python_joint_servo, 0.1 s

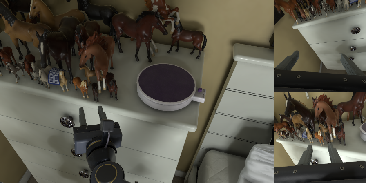R joints -42 -6 17 121 82 -27 102, 367 56 1310, 82 55 -13, 53 -83 -17, 40. L joints 90 -52 -19 112 50 93 71, 147 378 1293, 81 29 -50, 9 -92 -39, 110. Torso joints 523. Camera 18 -160 1790, 68 17 -71, 27 -96 3
right.servo_j([-0.729, -0.101, 0.303, 2.107, 1.439, -0.475, 1.787])
right.gripper.move(0.040)
left.servo_j([1.579, -0.913, -0.336, 1.961, 0.871, 1.626, 1.239])
left.gripper.move(0.110)
torso.move(0.523)

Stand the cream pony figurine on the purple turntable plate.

right.servo_j([-0.781, 0.103, 0.379, 1.913, 1.530, -0.684, 1.673])
